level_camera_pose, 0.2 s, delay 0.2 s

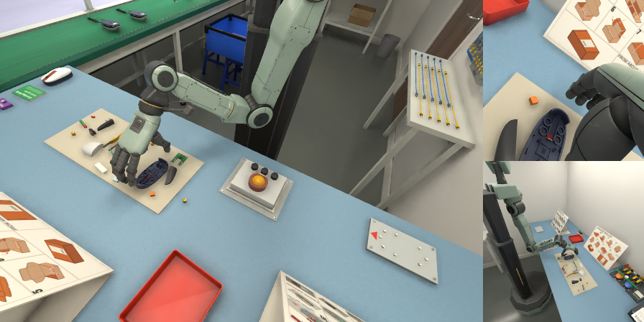R -219 562 429, 0 100 -1, -50 -1 -86, 115, tips 19 -22 142, 27 131 145, 6 132 146, -16 133 141. Base. Camera 621, 9 76 64, 99 -11 0
R445640357500600499450499414115t500500500i500500500m500500500r500500500 B500500500

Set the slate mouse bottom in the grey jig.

R445646357500600499450499414115t500500501i500501500m500502500
